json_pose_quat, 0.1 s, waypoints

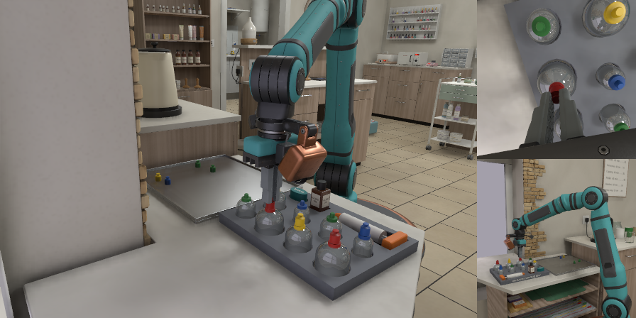R 578 439 815, 1 0 -100, -97 -22 -1, 9. Camera 903 1016 1096, -38 -87 -30, -92 40 2
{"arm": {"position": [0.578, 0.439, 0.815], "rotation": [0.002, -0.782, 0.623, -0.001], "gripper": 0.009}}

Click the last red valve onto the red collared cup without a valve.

{"arm": {"position": [0.579, 0.441, 0.821], "rotation": [0.002, -0.779, 0.627, -0.001], "gripper": 0.000}}
